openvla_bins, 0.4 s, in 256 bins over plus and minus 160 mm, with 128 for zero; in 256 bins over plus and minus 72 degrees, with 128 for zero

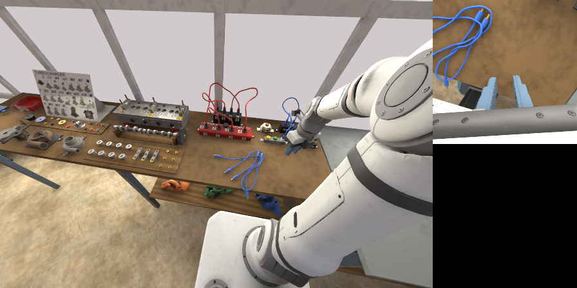R 326 32 624, -1 62 79, 96 -22 18, 26. Base. Head 10 50. Camera 672, 0 -64 -77

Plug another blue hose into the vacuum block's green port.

53 163 112 106 139 133 60 128 128 128 128 128
